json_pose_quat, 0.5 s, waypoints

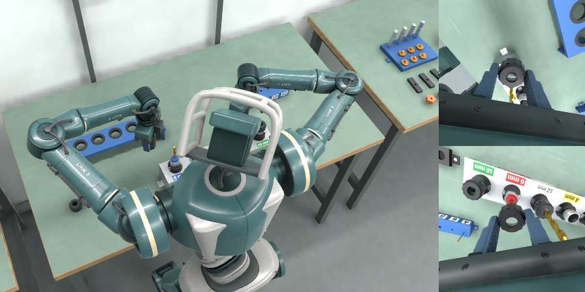R 347 -242 1019, 0 0 -100, -51 86 0, 41. L 382 73 1020, 1 1 -100, 76 -65 0, 41. Base. Camera -484 335 2307, 49 -29 -82, -44 -89 6
{"right": {"position": [0.347, -0.242, 1.019], "rotation": [0.001, 0.263, -0.965, 0.002], "gripper": 0.041}, "left": {"position": [0.382, 0.073, 1.020], "rotation": [0.003, -0.909, -0.418, -0.005], "gripper": 0.041}, "base": [0.000, 0.000, 0.000]}

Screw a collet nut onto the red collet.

{"right": {"position": [0.348, -0.244, 1.012], "rotation": [0.000, 0.263, -0.965, 0.003], "gripper": 0.032}, "left": {"position": [0.344, 0.004, 1.032], "rotation": [0.002, -0.866, -0.500, -0.004], "gripper": 0.031}}
